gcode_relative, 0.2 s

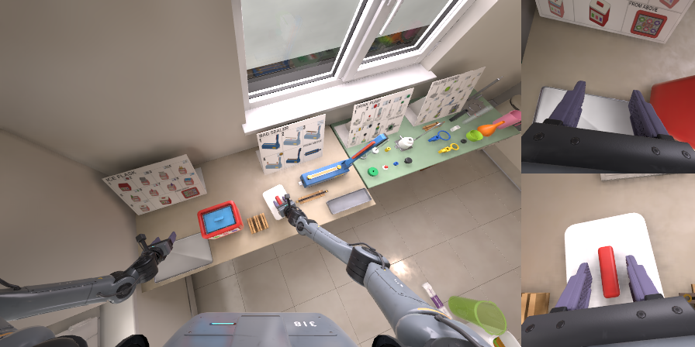R 439 -112 49, 57 30 -77, 47 -88 0, 50. L 230 441 209, 50 18 -85, 34 -94 0, 63. Base. Head 0 69. Camera 216 0 1073, 36 0 -93, 0 -100 0

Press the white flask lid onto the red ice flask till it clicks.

G4 P0
